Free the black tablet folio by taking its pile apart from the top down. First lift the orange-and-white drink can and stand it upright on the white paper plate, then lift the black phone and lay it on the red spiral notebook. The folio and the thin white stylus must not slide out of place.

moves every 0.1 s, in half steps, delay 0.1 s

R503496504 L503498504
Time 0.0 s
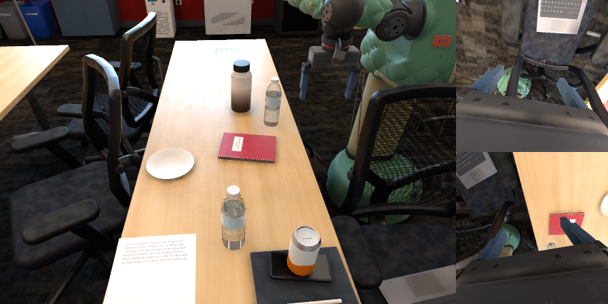C539 R563603436500600500400500496110e534548560 L695619422500600500400500496110e816581454

R503500504 L502502501
R503510504e506508485 L502512501e488520496
R501526503e506524485 L501526503e488536496
R501542503e505538487 L503540504e490550497
R501550503e503544486 L502550501e490556497
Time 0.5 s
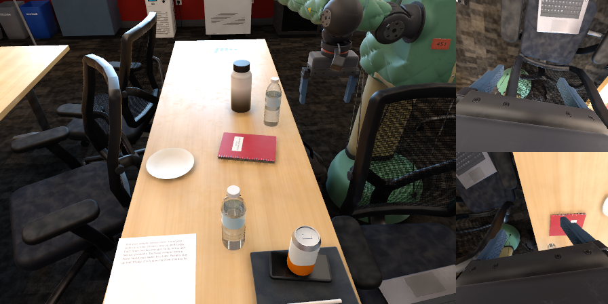C539 R563608436500600500400500496110e534551560 L695623422500600500400500496110e816584454

R503552504e503546486 L502554501e490558497
R503548504e503544486 L501550503e490556497
R503542504e505540487 L503542504e490552497
R503540504e505538487 L503540504e490552497
R503540504e505540487 L503542504e490552497
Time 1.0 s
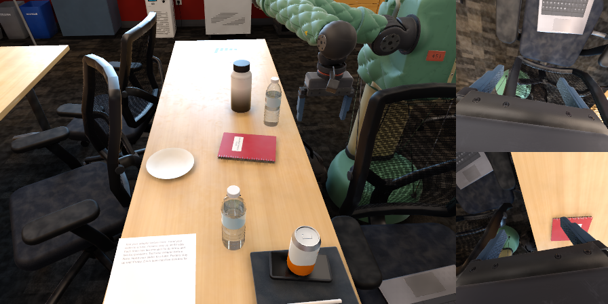C539 R563621436500600500400500496110e534563560 L695637421500600500400500496110e816597453

R501544503e503542486 L502544501e490554497
R501540503e505538487 L502540501e490550497
R501538503e505536487 L502538501e490548497
R503530504e505534487 L501532503e490544497
R503520504e505526487 L501520503e490534497
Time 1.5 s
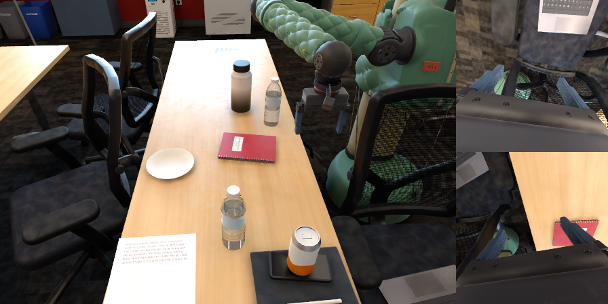C539 R563633436500600500400500496110e534575560 L695648421500600500400500496110e816608453

hold
hold
hold
hold
L502500501
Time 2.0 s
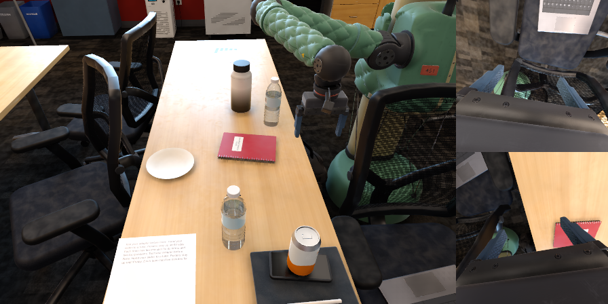C539 R563634436500600500400500496110e534579560 L695650422500600500400500496110e816612453

R499498497
R496496482
R491496461
R483496433
R476498411
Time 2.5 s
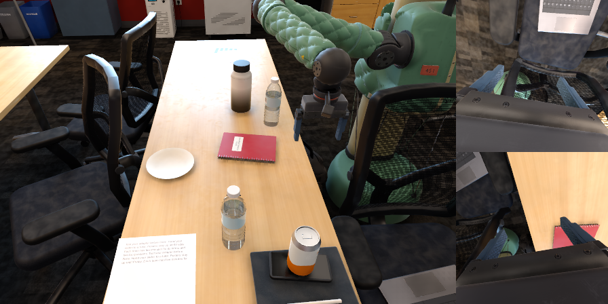C539 R561635430500600500400500496110e536576556 L695650422500600500400500496110e816612453

R475498397
R474498394
R472496393
R471496395
R471494395
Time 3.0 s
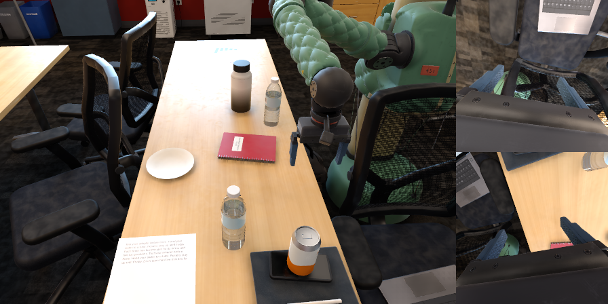C539 R554635403500600501400500496110e548566532 L695650421500600500400500496110e816612453

R472496393
R472496393
R470496392
R470494392
R472498398
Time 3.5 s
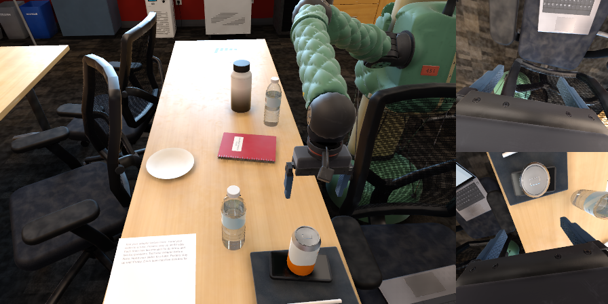C539 R546635371501600501400501496110e567570497 L695650421500600500400500496110e816612453

R479506415
R483514442
R491518473
R497516496
R499506506
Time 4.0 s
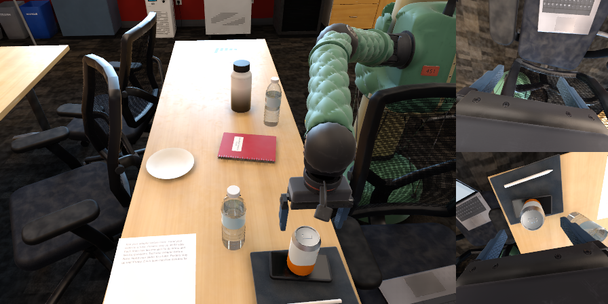C539 R543639357500600501400501496110e578581481 L695650421500600500400500496110e816612453

hold
hold
R503496504
R503500504
R502510505
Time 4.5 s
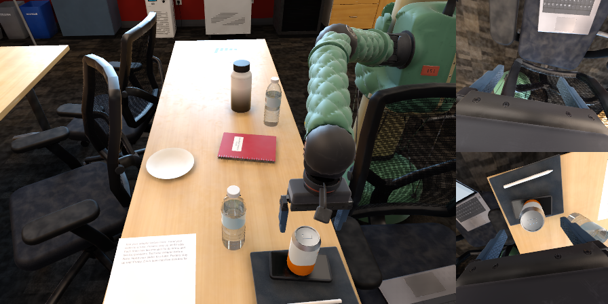C539 R543640357500600500400500496110e578581481 L695650421500600500400500496110e816612454

R502526505
R502546505
R502562505
R503568504
R503562504
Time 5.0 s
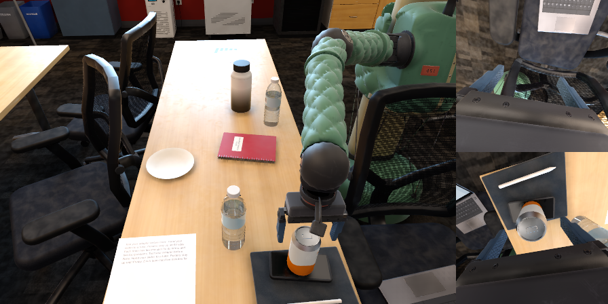C539 R542652358500600500400500496110e576584481 L695650421500600500400500496110e816612453

R503546504
R503528504497500501460
R503510504497500501460
R502500505500500500460
R504496505500500500461
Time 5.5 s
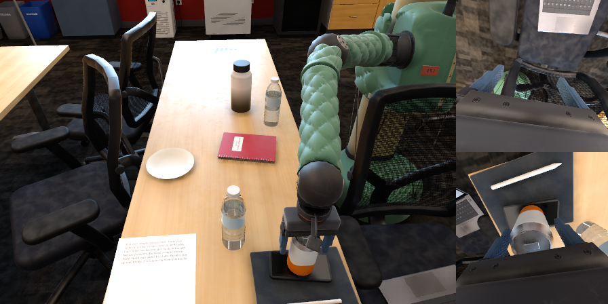C539 R542662358500600499400500496078e574588481 L695650422500600500400500496110e816612454

hold
R503496504
hold
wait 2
Re525520470
Re533510467
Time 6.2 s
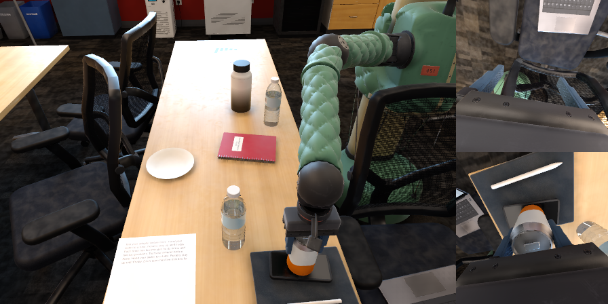C539 R542662358500600500400500496062e574589481 L695650421500600500400500496110e816612453

Re538506466
Re538506466
Re536510465
Re538508466
Re536512465
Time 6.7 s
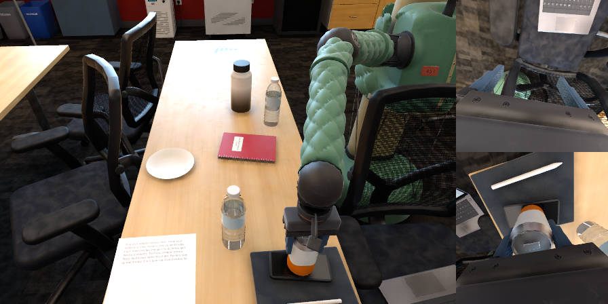C539 R543662358500600500400500496062e579583479 L695650421500600500400500496110e816612453

hold
hold
hold
R502478505
R502456505e499528488
R503420508e489522499
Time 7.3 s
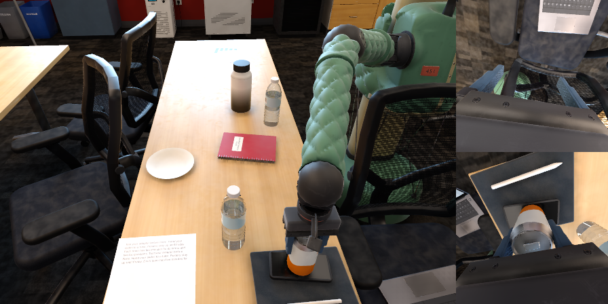C539 R542661358500600500400500496062e583580478 L695650421500600500400500496110e816612453

R498400521e480512508
R489408551e465486536
R479438584
R472468605
R472488610
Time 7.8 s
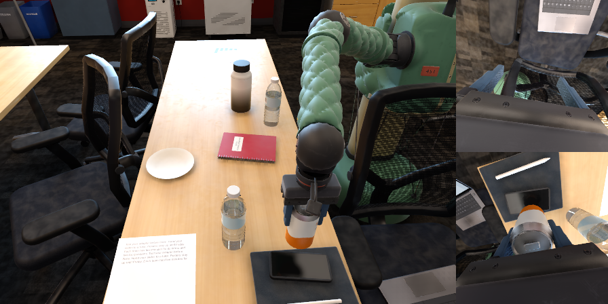C539 R540643367499600499400499496062e571573492 L695650422500600500400500496110e816612453

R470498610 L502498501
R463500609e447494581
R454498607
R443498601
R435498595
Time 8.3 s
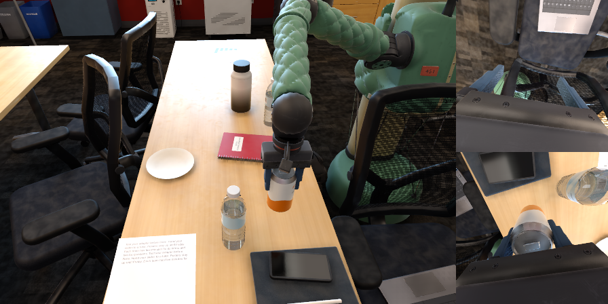C539 R530643394500600499400500496062e554566519 L695650422500600500400500496110e816612454

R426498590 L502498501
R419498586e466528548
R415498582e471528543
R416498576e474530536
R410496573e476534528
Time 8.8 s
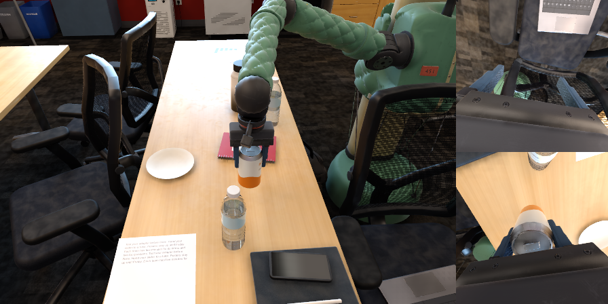C539 R511644416500600499400500496062e542572539 L695650422500600500400500496110e816612454

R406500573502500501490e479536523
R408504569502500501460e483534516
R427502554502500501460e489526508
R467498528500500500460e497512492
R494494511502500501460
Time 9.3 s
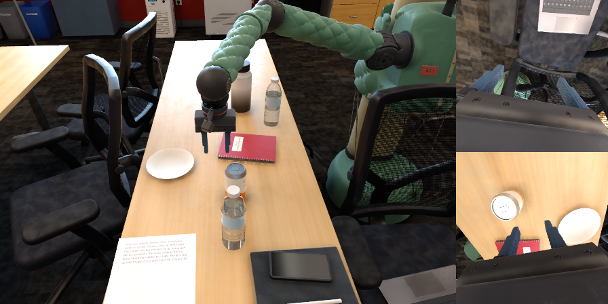C539 R488645432500600499400500496049e536580551 L695650422500600500400500496110e816612454

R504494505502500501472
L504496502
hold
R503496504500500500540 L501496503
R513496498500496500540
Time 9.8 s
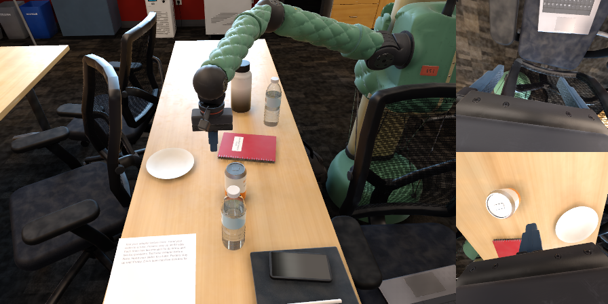C539 R487645433500600500400500496000e536580551 L695650421500600500400500496110e816612454

R524496488500492500540
R542496475500486500540
R557496464500480500540
R561496462499480502540
R553498467499484502540
